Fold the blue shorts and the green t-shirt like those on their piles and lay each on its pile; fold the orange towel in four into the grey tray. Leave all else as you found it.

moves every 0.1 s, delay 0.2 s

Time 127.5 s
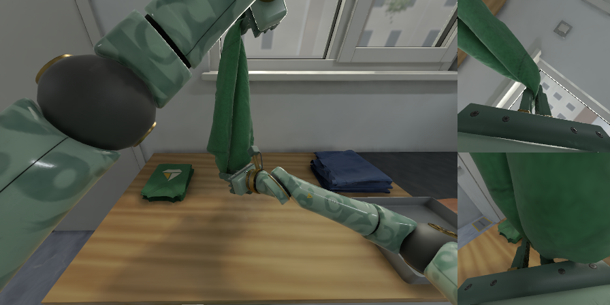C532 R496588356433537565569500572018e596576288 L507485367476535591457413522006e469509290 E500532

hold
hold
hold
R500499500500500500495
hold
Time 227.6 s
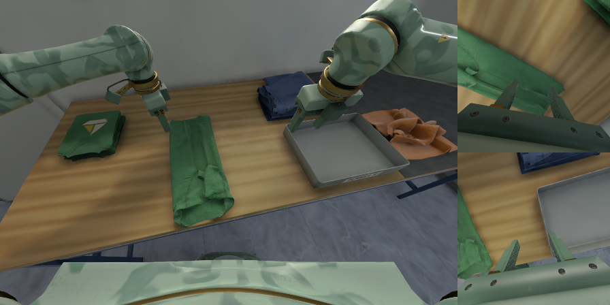C555 R552576326499599517598497518060e616527287 L447591343500600500449500586060e393534291 E500555

hold
hold
L500508515500504500500 B500500500
L502516530500508500500
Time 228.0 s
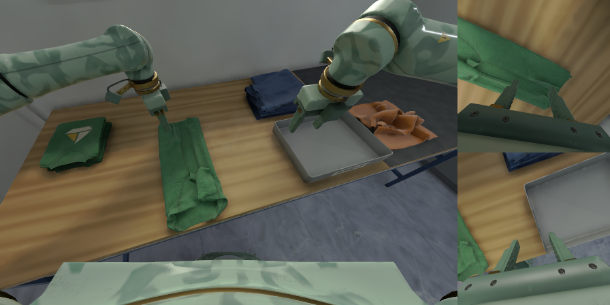C555 R552576326499599517598497518060e618527285 L447591343499600500449500586060e394534293 E500555

L503520537500509500500
L502519537501509499500
L501519537501509499500
L501518534501509500500
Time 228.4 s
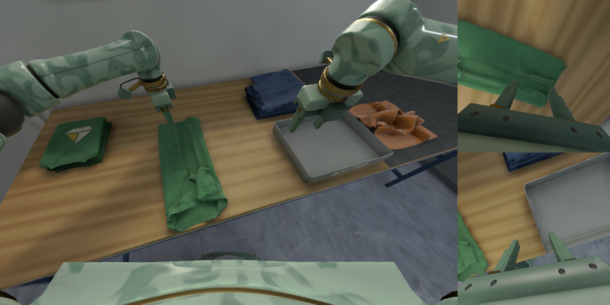C555 R552576326500599517598497518060e617526285 L447598355500600499458501591060e401538297 E500555

L501512521
L501504508501502500500
hold
hold
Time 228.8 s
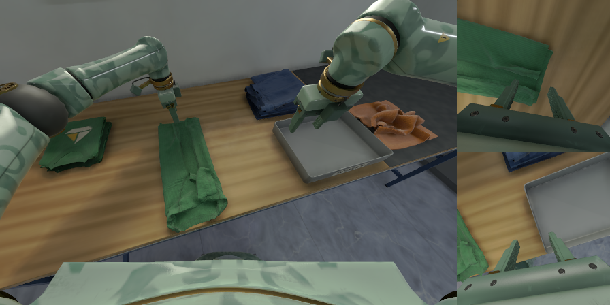C555 R552576326499599517598497518060e617526285 L447604367500600499467501595060e413544303 E500555

L499508501499500500504
L498516502498500499508
L497519502497500499500
L497517502497500499500
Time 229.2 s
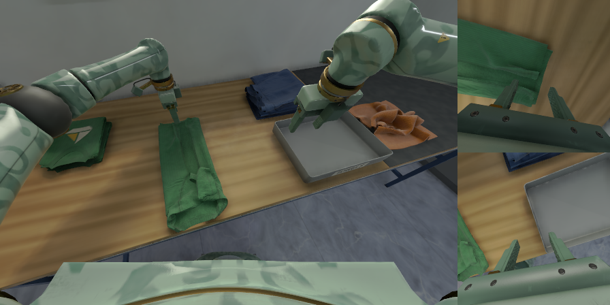C555 R552576326499599517598497518060e618527285 L447606367500600498468502595067e415545303 E500555

L499513501
L500509500
L500507500500500500500
L500507500
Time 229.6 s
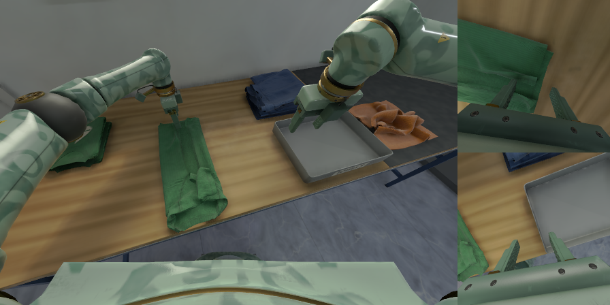C555 R552576326499599517598497518060e618527285 L446613368502600495468505595068e419548304 E500555

L500507500
L500506499500500500494
L500504498
L501501498500500500493
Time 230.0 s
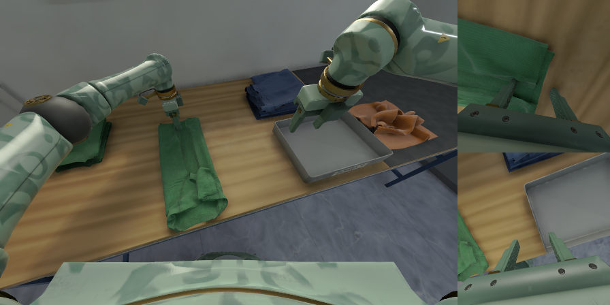C555 R552576326499599517598497518060e618527285 L446616368502600495468505595067e420550304 E500555

L501501497499500500500
L501501497499500500493
L501501496
L501501496499500499490
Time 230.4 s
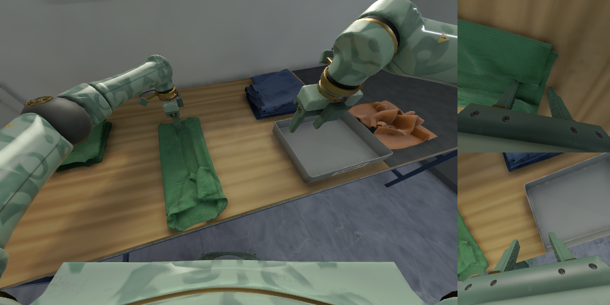C555 R552576326499599517598497518060e618527285 L446616368502600494468506595049e420551304 E500555

L500501497499500499490
L500501497499500500493
L500501497
L500501497499500500493
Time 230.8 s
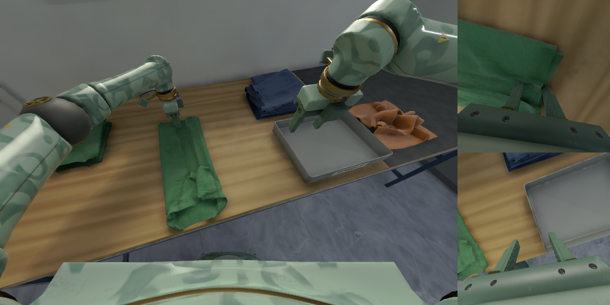C555 R552576326499599517598497518060e618527285 L447616367502600493468507594033e419551304 E500555

L500502497
L500502497500500500494
L500502497499500500500
L500502497499500500492
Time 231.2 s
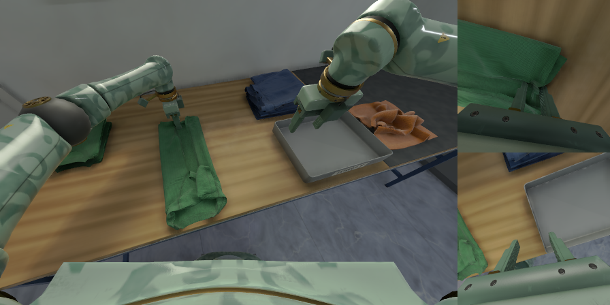C555 R552576326499599517598497518060e618527285 L447616366502600492468508594020e419551304 E500555

L500502497
L500502497500500499495
L500502497499500499500
L500503497
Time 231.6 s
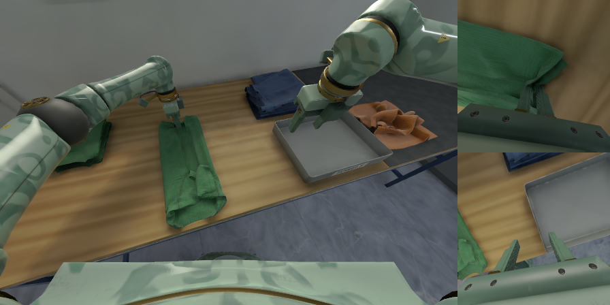C555 R552576326499599517598497518060e618527285 L447616365502600491468509594008e418551303 E500555

hold
hold
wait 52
L501495495
L502487492501500501500
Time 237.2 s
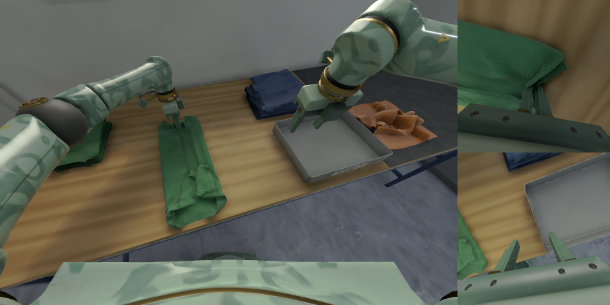C555 R552576326499599517598497518060e618527285 L448616364503599490468510594007e418551303 E500555

L502481492
L503480492502500500500
L503480492
L502482492501500500500
